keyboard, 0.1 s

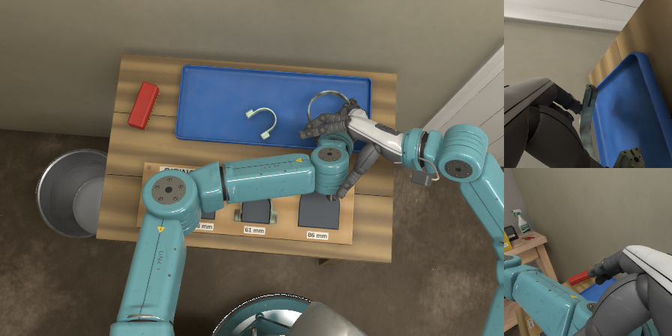R 115 958 227, -72 57 -39, -51 -5 86, 96, tips 15 -12 123, 21 106 124, 4 106 125. L 159 1156 375, -33 77 55, -85 1 -52, 64, tips 15 7 124, 15 -99 126, 6 -45 63. Base. Camera 1221, -1 98 22, 100 1 0

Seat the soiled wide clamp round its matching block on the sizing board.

L> a3 s22 e4 x15
